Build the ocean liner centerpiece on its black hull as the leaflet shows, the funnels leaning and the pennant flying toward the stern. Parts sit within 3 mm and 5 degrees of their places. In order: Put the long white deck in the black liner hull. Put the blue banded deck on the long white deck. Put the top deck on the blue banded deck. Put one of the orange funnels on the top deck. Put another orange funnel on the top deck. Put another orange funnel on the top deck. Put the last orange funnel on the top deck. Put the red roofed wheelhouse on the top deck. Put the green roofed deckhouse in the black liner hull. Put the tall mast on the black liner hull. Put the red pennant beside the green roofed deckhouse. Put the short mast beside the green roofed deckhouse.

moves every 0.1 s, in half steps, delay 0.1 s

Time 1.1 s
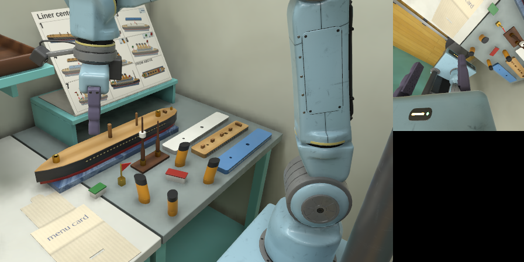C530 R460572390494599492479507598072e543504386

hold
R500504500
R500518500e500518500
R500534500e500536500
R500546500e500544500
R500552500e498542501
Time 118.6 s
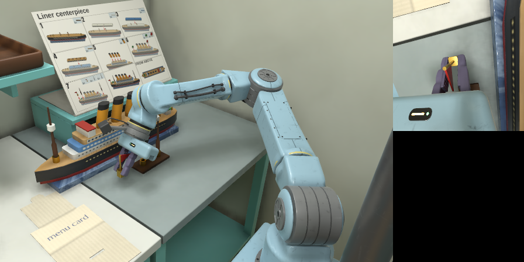C530 R459631430462581455423500564015e555588480

R500464500e500464500
R500464500e500464500
R500466500e501464502
R500462500e500460500
R500462500e500462500
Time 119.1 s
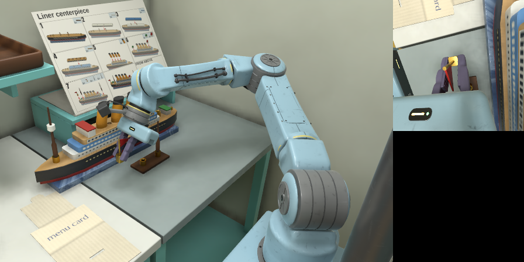C530 R459621430462581455423500564015e555578480

R500460500e500462500
R500462500e500462500
R500468500e501466502
R500482500e499476503
Re501490502
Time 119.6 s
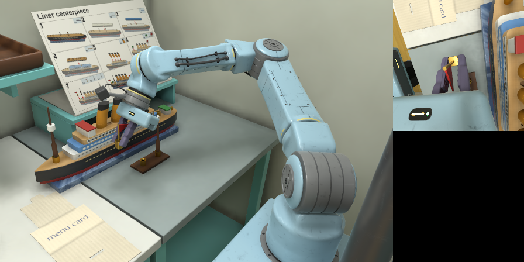C530 R459611430462581455423500564015e555569481

hold
hold
hold
R500498500
R500494500
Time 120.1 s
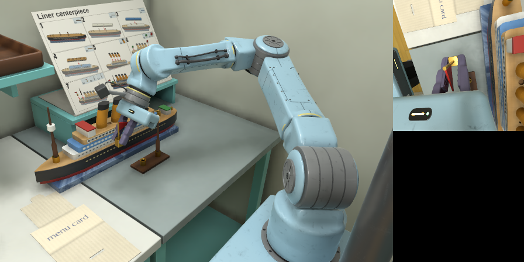C530 R459611430462581455423500564015e555569481

R500486500499500503500
R501468502494500506500
R501442504485500513500
R506422513475500521500e538536513
R514418531470500525500e548562518
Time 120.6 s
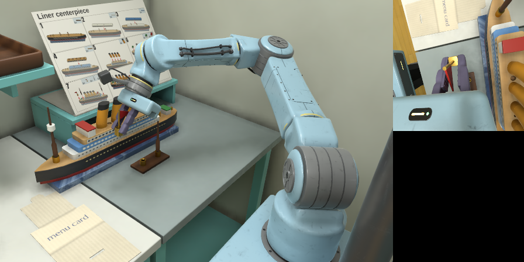C530 R460599431455572447423499564015e560571482

R526434555470500525500e554574516
R535466575475500521500
R541496586485498513500
R543518593
R543530593504500494500
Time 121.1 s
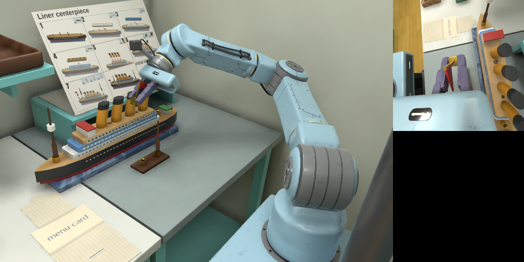C530 R469592451446554435423499564015e575588484

R544538595515500487500
R540540596523500480500e515470495
R537542601531500473500e504456494
R535540600533500472500e496454495
R532538603529502478500
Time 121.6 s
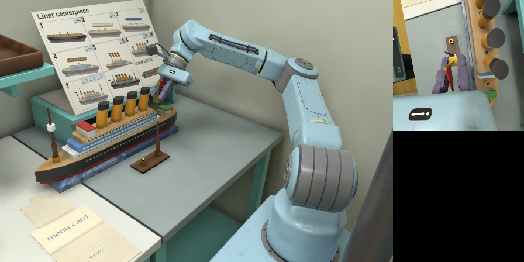C530 R481602478458575449423500564015e579581483

R527540603518502486500
R522542600510500491500
R519544595
R515550590e471536507
R511548572
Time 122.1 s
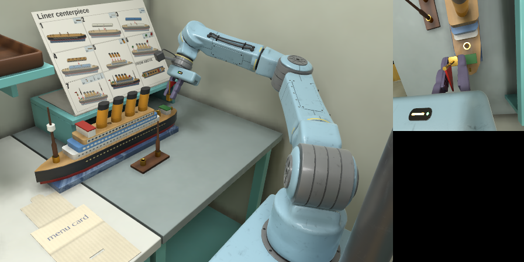C530 R487614504463581455423500564015e574584484

R507538546
R503524522
R501512508
hold
hold
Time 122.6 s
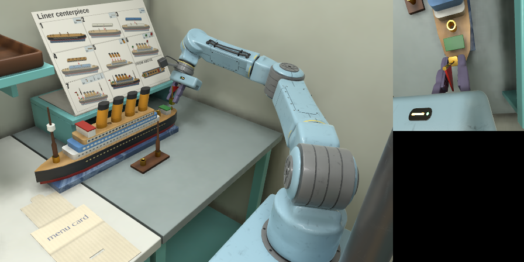C530 R488620511463582456423500564015e571588485

hold
R498504501
R497508503
R497510503
R498508501
R500508500
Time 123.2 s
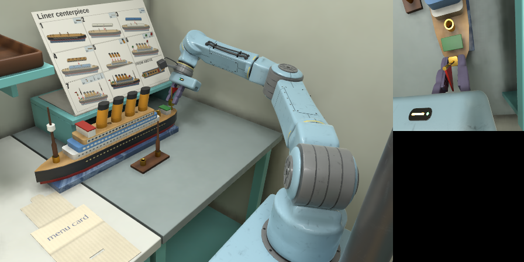C530 R487622511464582456423500564015e570589485

R500508500
R500508500
R500508500
R500508500
R500510500
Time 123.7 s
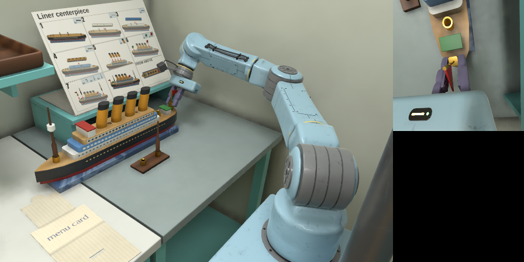C530 R487624511464582456423500564015e571590485

R500508500
R500506500
R500504500
hold
hold
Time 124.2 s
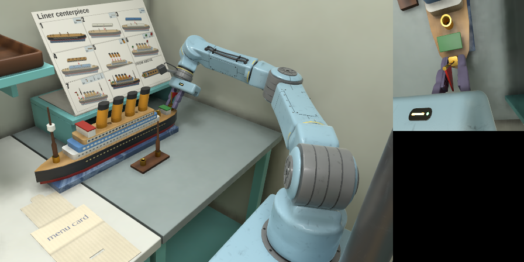C530 R487626511464582456423500564015e571591485

hold
R499500503500500500510
R497500503500500500508
hold
hold
hold
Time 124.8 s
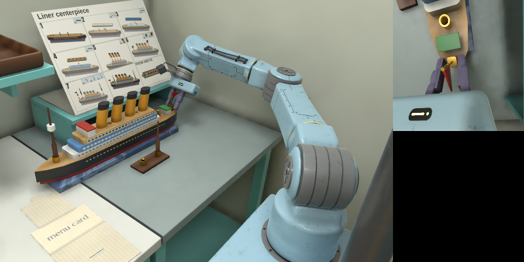C530 R487626511464582456423500564024e570591485

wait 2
R502492506
R506482511
R511468515
R514456518500502500500
R514442517500510500500e507468496
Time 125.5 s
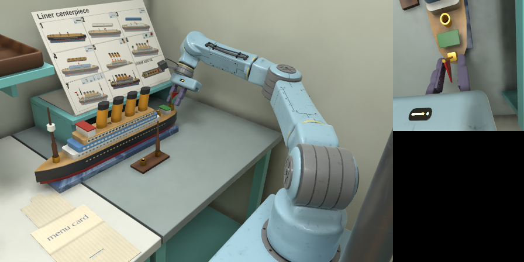C530 R489620514463582456423500564024e569586484

R509428510500518500500e513468496
R505412496500526500500e529456491
R500404481500532500500e536442488
R498400469502536499500
R496400457501538502500
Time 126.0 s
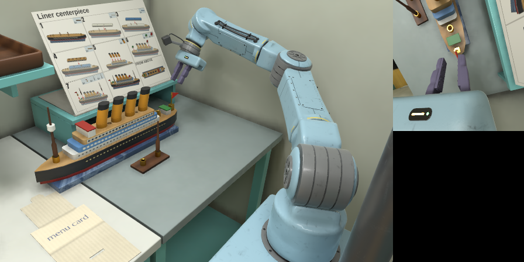C530 R490598513455582465439500580024e577573482

R496410444501538502500
R498422435500536500500
R497440419500536500500e553432462
R497460408500536500500e552440460
R499492406498536501500
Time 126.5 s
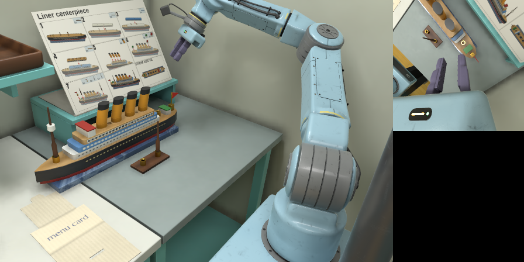C530 R489577495445582485471499596024e591553472

R497518408499536503500
R500546416501536502500
R501568426500536500500
R501582439500532500500
R502592449500526500500e488460477
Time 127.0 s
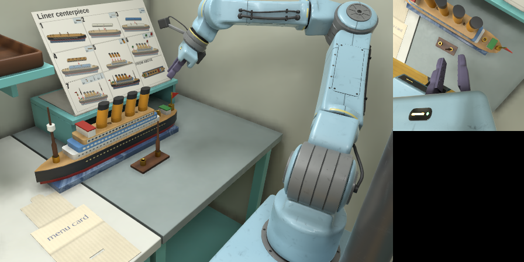C530 R489587473443582504506499600024e598537460

R503600457500516500500e479480494
R502600468498506501500e471498509
R501600477e470516523
R501592483e473534534
R501570489
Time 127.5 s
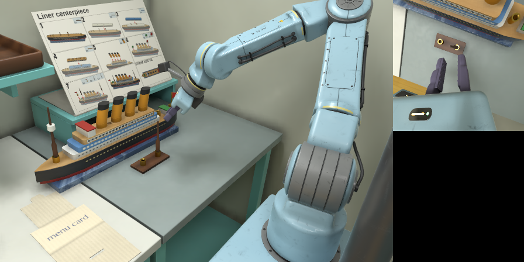C530 R489614463443582510516499599024e591538463

R501542496
R500520500
hold
hold
hold
R498504501
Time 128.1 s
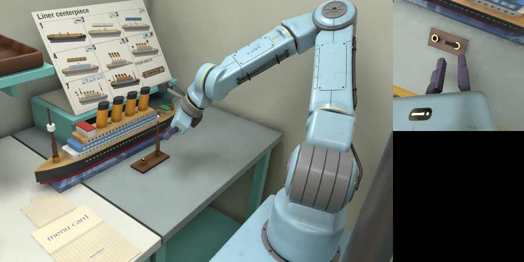C530 R489622462443582509515499599024e589542466

R494508502
R490514503501498502500
R485520507
R481528506500498500500e483534525
R476530504
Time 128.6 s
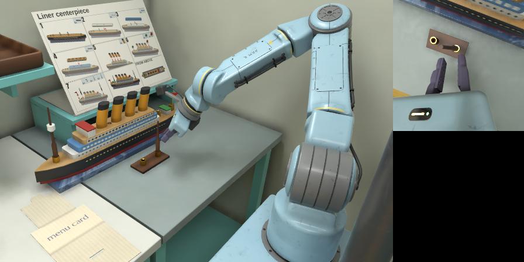C530 R486626463443581509514499599024e586547470

R480530502
R482526502
R487518500
R491512497498500501476
R495506497
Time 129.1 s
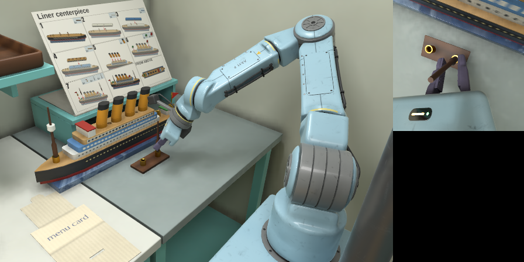C530 R481632464443582508514499599024e581554474

R497502499
R499500498
hold
hold
hold
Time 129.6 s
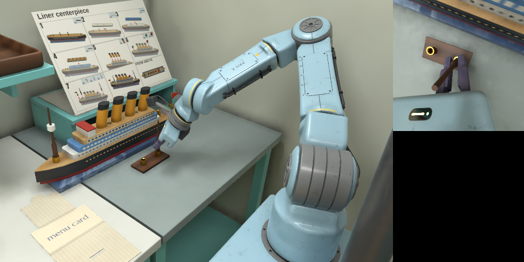C530 R481633463443582508514500599011e581554475

hold
R500492500
R500484500
R502468499e508472485
R504452499e511458475
R514440498e520442464
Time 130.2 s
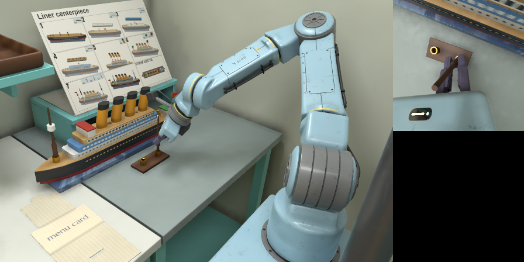C530 R481626463443582508514500599011e582548471

R523432501e531438454
R530428515e546450455
R531428536500502500500e552474466
R516444562e542508493
R498468583e519536519
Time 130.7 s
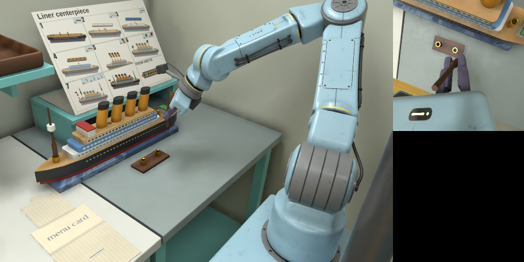C530 R488608470443581509515500599011e594538462

R479492595500502500500e490548535
R469508597e473552540
R463522592e463556542
R464528581500502500500e462552538
R473526559e469538527
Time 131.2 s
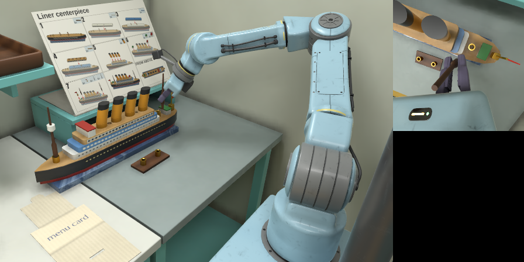C530 R480610495443582509516500599011e587553473

R483520533502502499500e480526517
R492510513e492512507
hold
hold
hold
R501502502
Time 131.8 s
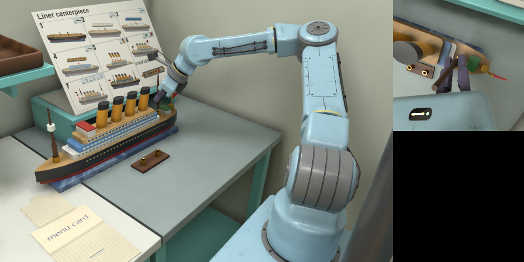C530 R478613500443582510517499599011e585556475

R501506502
R501510504
R499510503
R501508502
R500508500
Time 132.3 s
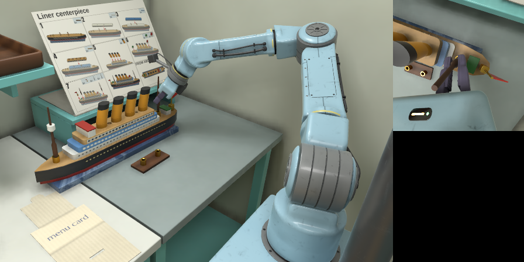C530 R478615500443582510517500599011e585557476

R500508500
R500508500
R500508500
R500510500
R501510502
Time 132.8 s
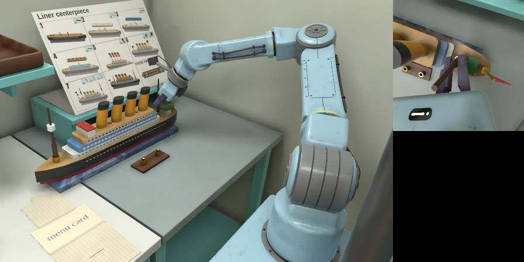C530 R478618500443582510517499599011e584558476

R501510502
R501512502
R501512502
R501508502
R501506502
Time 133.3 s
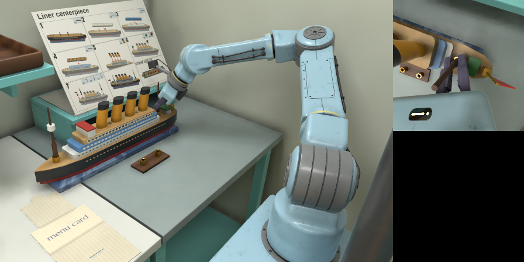C530 R478620500443582510517500599011e584560476

hold
hold
R500500500500500500500
hold
hold
hold
R500500500500500500513
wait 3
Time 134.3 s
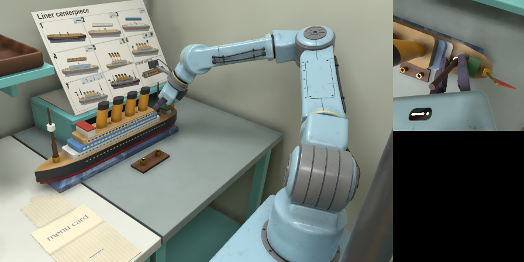C530 R478620500443582510517500599024e584560476

hold
hold
R501504502
R502506506
R500504506
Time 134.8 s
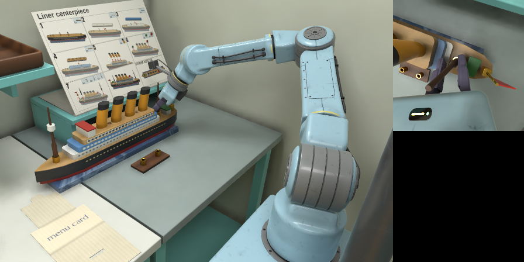C530 R478620501443582510517500599024e585560477

R500500506
hold
R501500502
hold
hold
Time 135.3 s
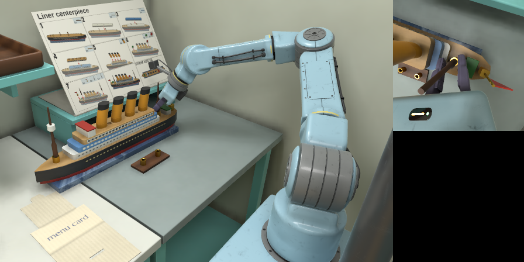C530 R478620502443582510517500599024e584561477

hold
hold
R504494499
R508488499
R516476497502500499500
R523466494
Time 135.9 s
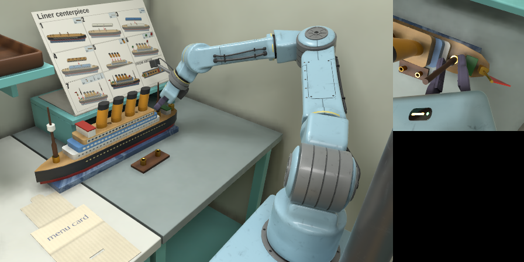C530 R480618501443582510517499599024e586559476

R529458493
R532454496499500498540
R538446494499500498540
R544438492500500500540e544474473
R546434491500500500535e546478472
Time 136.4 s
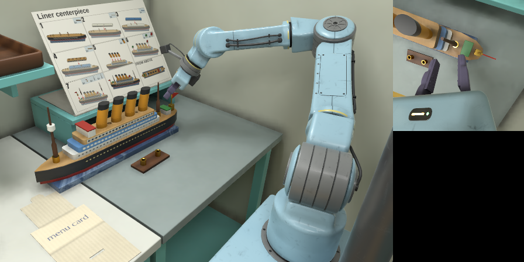C530 R490604499443582510517499599051e596551469

R544434492
R533450491
R520472496
R508488499
hold
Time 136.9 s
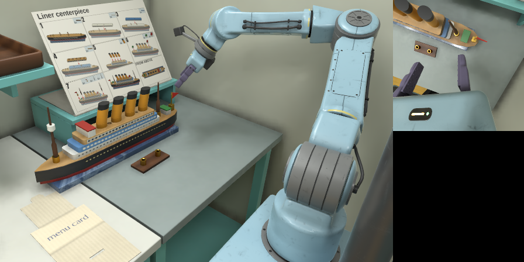C530 R498592498444582510517499599072e603546464

hold
hold
hold
hold
hold
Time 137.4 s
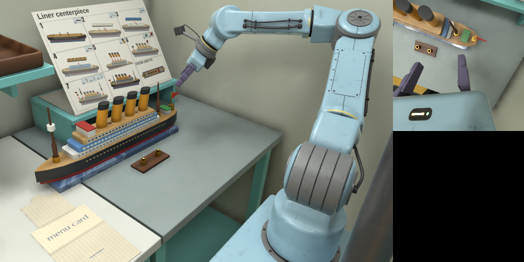C530 R498592498444582510517499599072e603546464

hold
hold
hold
hold
hold
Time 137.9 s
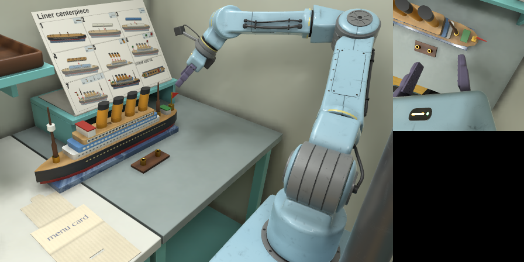C530 R498592498444582510517499599072e603546464

done
